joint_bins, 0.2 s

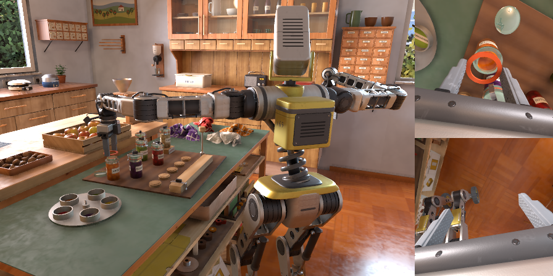R joints 7 87 12 128 -80 107 -140, 295 -360 228, 0 0 -100, 0 -100 0, 110. L joints 92 93 -95 70 91 -88 41, 311 651 137, 0 0 -100, 90 -43 0, 56. Torso joints 404. Base. Camera -998 619 555, 92 -27 -28, -28 -96 1

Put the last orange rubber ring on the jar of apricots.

128 128 128 128 128 128 128 255 124 127 125 130 129 135 131 126 128 128 128 128
